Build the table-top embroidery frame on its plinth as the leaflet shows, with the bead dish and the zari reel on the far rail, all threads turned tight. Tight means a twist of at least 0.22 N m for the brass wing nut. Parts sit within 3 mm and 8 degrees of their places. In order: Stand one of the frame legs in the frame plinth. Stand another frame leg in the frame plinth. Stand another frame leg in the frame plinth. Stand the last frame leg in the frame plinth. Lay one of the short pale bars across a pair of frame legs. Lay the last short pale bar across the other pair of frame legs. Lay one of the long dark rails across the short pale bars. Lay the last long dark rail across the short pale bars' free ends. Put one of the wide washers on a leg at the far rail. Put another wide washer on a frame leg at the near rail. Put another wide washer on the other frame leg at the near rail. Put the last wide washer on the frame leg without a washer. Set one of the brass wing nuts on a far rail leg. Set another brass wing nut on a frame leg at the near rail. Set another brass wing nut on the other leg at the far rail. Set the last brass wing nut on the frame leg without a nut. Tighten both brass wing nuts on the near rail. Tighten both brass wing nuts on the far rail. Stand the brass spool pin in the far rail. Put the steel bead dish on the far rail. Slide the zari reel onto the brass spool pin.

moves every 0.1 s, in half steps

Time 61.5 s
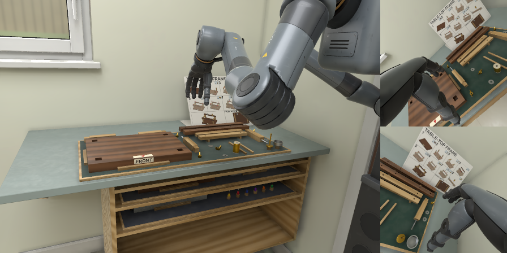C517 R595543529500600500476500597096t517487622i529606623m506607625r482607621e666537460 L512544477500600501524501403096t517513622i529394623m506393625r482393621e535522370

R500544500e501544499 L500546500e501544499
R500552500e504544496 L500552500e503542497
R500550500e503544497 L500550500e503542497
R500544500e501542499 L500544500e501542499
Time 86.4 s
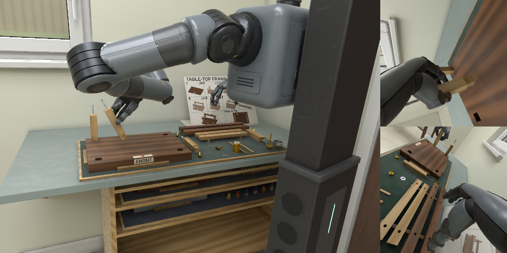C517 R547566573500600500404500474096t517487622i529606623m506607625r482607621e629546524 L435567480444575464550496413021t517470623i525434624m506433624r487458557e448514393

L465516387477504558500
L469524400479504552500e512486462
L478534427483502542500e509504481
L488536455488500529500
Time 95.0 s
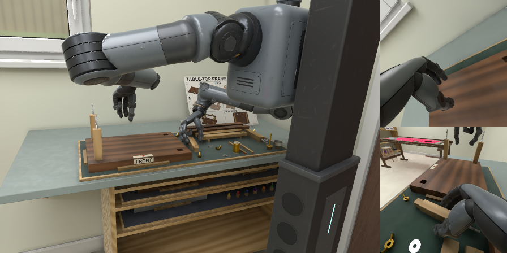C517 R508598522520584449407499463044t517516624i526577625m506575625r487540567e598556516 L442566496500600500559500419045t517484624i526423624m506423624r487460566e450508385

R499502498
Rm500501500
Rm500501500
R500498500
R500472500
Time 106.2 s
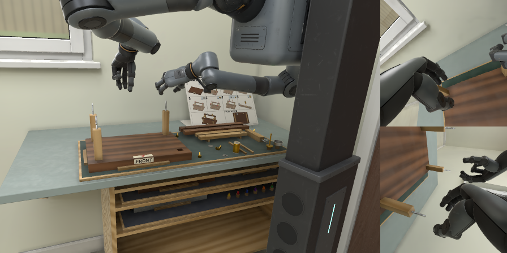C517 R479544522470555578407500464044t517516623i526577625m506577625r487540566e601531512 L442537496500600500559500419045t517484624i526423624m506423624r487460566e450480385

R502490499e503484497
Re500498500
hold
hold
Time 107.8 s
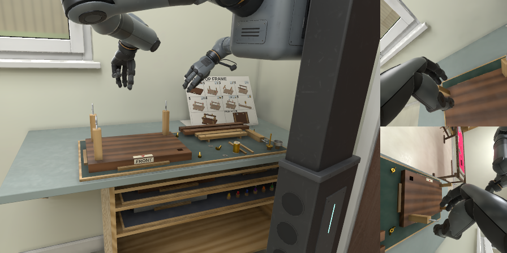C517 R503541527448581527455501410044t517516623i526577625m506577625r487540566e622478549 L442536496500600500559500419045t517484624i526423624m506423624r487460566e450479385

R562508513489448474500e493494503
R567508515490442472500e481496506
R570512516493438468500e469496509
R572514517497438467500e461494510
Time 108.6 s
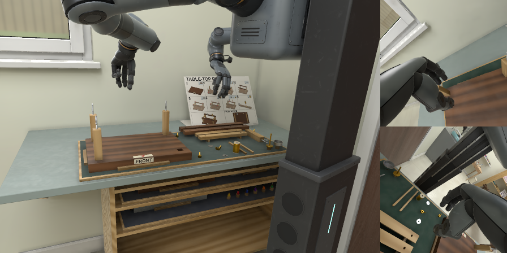C517 R533547533481598493537500407044t517516623i526577625m506577625r487540566e613476551 L442536496500600500559500419045t517484624i526423624m506423624r487460566e450478385

R575528514518436471500e468484507
R575530512521438474500e482492503
R574534510523438477500e494500500
R576536509526438480500
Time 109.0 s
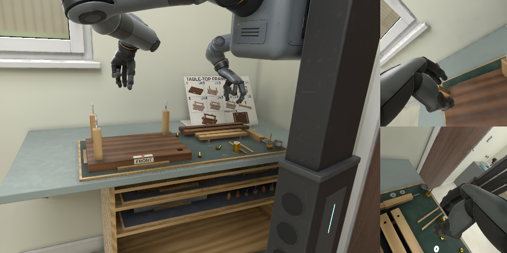C517 R552555536502600504578500438044t517516623i526577625m506577625r487540566e610474552 L442536496500600500559500419045t517484624i526423624m506423624r487460566e450478385

R576540509530438483500
R578544510531438485500
R577550509532438489500
R575556507533438495500
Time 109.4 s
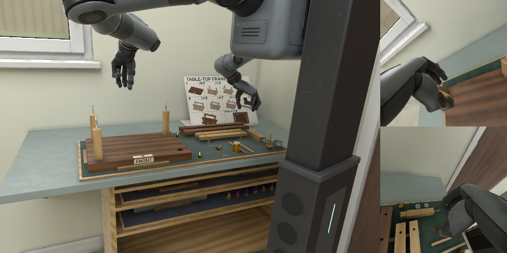C517 R568564539506596527598500479044t517516623i526577625m506577625r487540566e613476551 L442536496500600500559500419045t517484624i526423624m506423624r487460566e450478385

R575564507532438498500e534530488
R570574507531438502500
R562584504530442505500
R543582499522458506500
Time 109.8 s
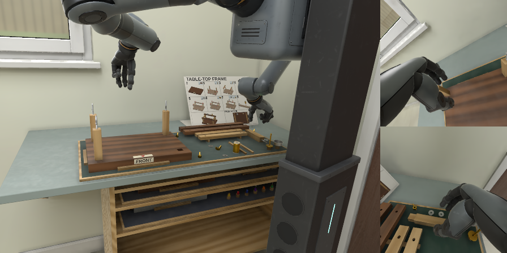C517 R582580542489588547597501522044t517516623i526577625m506577625r487540566e618483548 L442536496500600500559500419045t517484624i526423624m506423624r487460566e450479385

R525572498512474503500
R511544500505486502500
R502516499
hold
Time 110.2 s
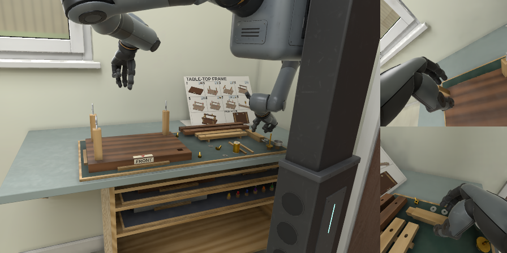C517 R585589542481585550594501534044t517516623i526577625m506577625r487540566e617489546 L442536496500600500559500419045t517484624i526423624m506423624r487460566e450479385

hold
R502522504502500499500
R502544506
R500548504
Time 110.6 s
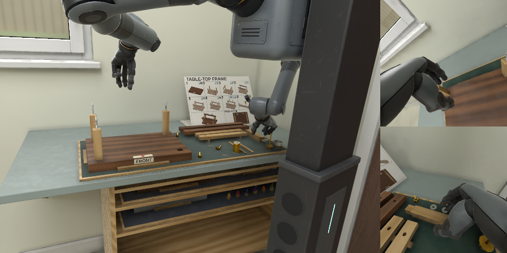C517 R585594542481584551594500534044t517516623i526577625m506577625r487540566e616492545 L442536496500600500559500419045t517484624i526423624m506423624r487460566e450479385

R500538500
R500520500
hold
hold
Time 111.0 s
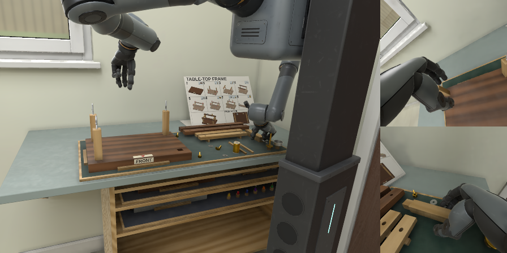C517 R585599542481584551594500534044t517516623i526577625m506577625r487540566e614495544 L442536496500600500559500419045t517484624i526423624m506423624r487460566e450479385

hold
R500500500t500503500i500497500m500497500
Rt500508500i499491500m500492500
Rt500512500i499488500m500488500
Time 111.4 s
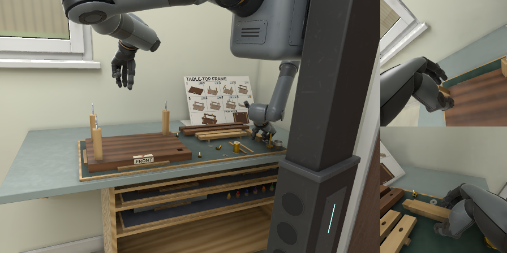C517 R585599542481584551594500534034t517521623i526571625m506572625r487540566e614495544 L442536496500600500559500419045t517484624i526423624m506423624r487460566e450479385

Rt500511500i499488500m500488500
Rt500509500i499494500m500495500
Rt500499500i500498499
Rt501510497i499493498m500495498r500500499
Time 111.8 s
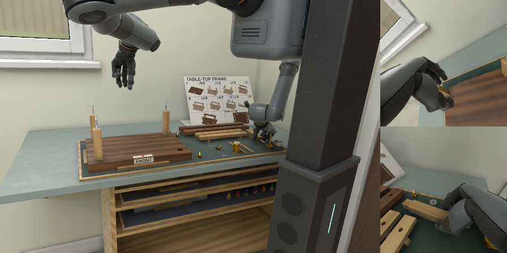C517 R585599542481584551594500534023t516526624i525566625m506566625r487540566e614495544 L442536496500600500559500419045t517484624i526423624m506423624r487460566e450479385

Rt502520493i499487496m500490495r500500497
Rt503528490i499484495m500487494
Rr500500497
Rt504528490i499483495m500486495r500500497
Rr500500497
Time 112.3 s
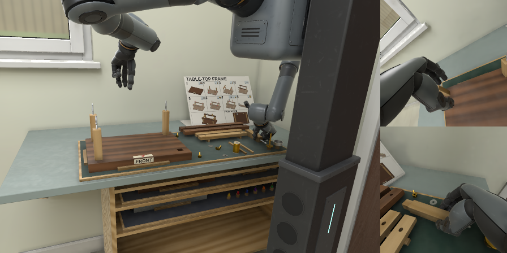C517 R585599542481584551594500534020t516528623i525565625m506564624r487540562e614495544 L442536496500600500559500419045t517484624i526423624m506423624r487460566e450479385

Rt504527490m500487495r500500497
R500496500t503525491i499485495m500488495r500500497
R500478500t503523492i499486495m500489495
R497452499500502500500t503522493i499487496m500490496r500501498
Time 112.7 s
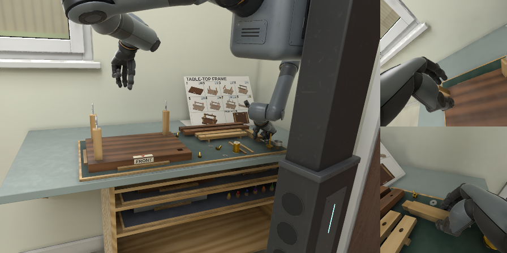C517 R585597542481584550594500535020t516527623i525564625m506564625r487540559e615494545 L442536496500600500559500419045t517484624i526423624m506423624r487460566e450479385

R483428492490510498500t503521494i499488496
R462414481481522495500m500491496r500501499
R435416469469534494500t503521494r500501499
R415424458460544493500t503521494r500501499
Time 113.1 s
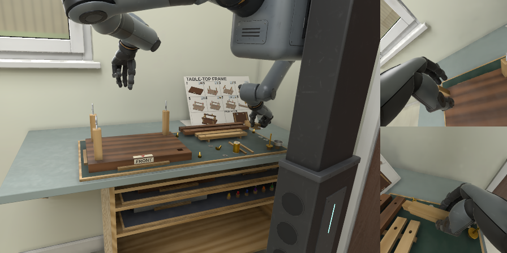C517 R578581538490591541598501520020t516527623i525564625m506564624r487542557e616485548 L442536496500600500559500419045t517484624i526423624m506423624r487460566e450479385

R405436449455546495500
R400446444452546499500
R398454443450546506500t503522493r500501500
R398462443452548509500
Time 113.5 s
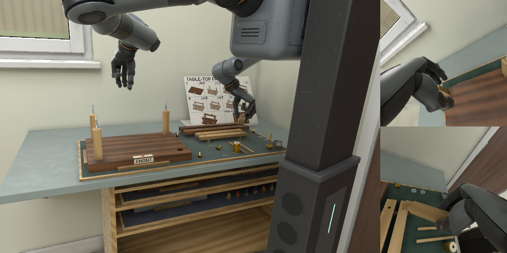C517 R558569526499600509599502486020t516527623i525564625m506563624r486542556e606484550 L442536496500600500559500419045t517484624i526423624m506423624r487460566e450479385

R398468443452548514500
R397472441451548518500t503523492i499488496
R399476441454548524500
R400480438457548527500
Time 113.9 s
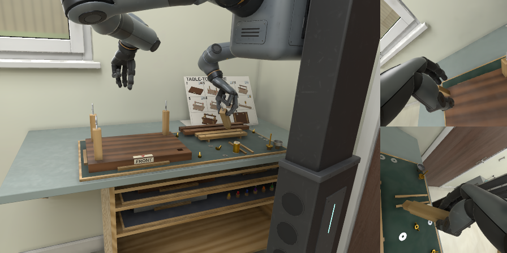C517 R536563512485596478588503452020t516527623i525564625m506564624r486543556e601488548 L442536496500600500559500419045t517484624i526423624m506423624r487460566e450479385

R402486437459546532500e502536484
R404490438463546535500t503524493i499486496m500489496e509540481
R406496438464548539500t503524492i499486495e518548475
R409502439467548540500e524556468
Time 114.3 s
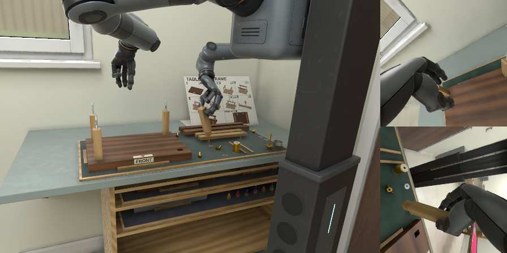C517 R514560498453581464566504425020t516527623i525564625m506564624r486543557e602497544 L442536496500600500559500419045t517484624i526423624m506423624r487460566e450478385

R418510444472544542500t504523493e526560463
R430518452478540540500
R449526463485532532500
R469528478490522524500
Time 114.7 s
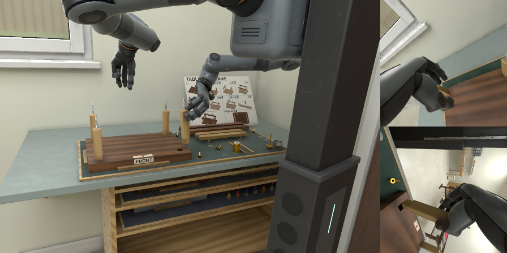C517 R498563488425559469541505409020t517527623i525564625m506563624r486543557e607509536 L442536496500600500559500419045t517484624i526423624m506423624r487460566e450478385

R485520489495514513500t503523493i499488496m500491496
hold
hold
hold
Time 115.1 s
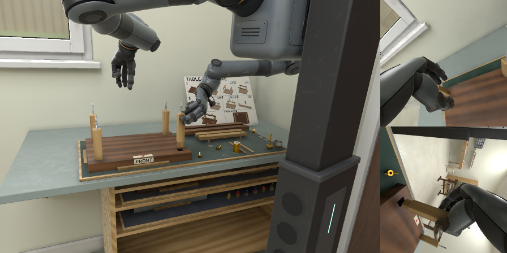C517 R496565487420554473535505407020t517527623i525564625m506564624r486543557e608512534 L442536496500600500559500419045t517484624i526423624m506423624r487460566e450478385

R500508500501498502500
R502514499
R502516499
R502514499
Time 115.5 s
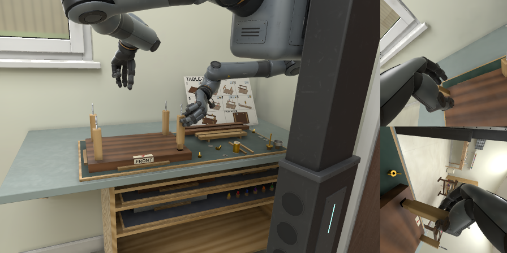C517 R496567487420553472536506407020t517527623i525564625m506564624r486543557e608513533 L442536496500600500559500419045t517484624i526423624m506423624r487460566e450478385

R500512500
R500510500
R500506500
hold
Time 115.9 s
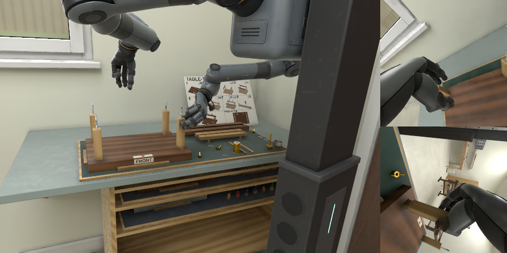C517 R496570487420553472536505407020t517527623i525564625m506564624r486543557e608514532 L442536496500600500559500419045t517484624i526423624m506423624r487460566e450478385

hold
R500510500
R502518499
R502522499
